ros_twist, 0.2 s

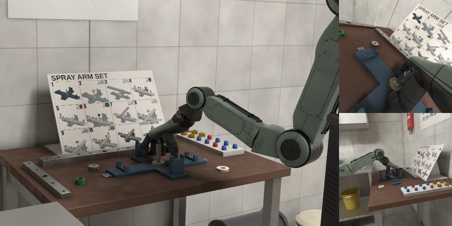R 497 386 9, -6 7 -100, 76 64 0, 33, tips 22 21 129, 22 92 130, 8 54 86, -14 50 76. Base. Camera -1057 664 487, 96 -19 -19, -19 -98 3

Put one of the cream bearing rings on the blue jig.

twist: {linear: {x: 0.001, y: 0.001, z: 0.045}, angular: {x: 0.00, y: 0.00, z: 0.00}}
gripper: {position: 0.033}
thumb: {thumb_x: 0.000, thumb_y: 0.000, thumb_z: 0.000}
index: {index_x: 0.000, index_y: 0.000, index_z: 0.000}
middle: {middle_x: 0.000, middle_y: -0.002, middle_z: 0.005}
ring: {ring_x: 0.001, ring_y: -0.005, ring_z: 0.006}
cmd_vel: {linear: {x: 0.000, y: 0.000}, angular: {z: 0.00}}
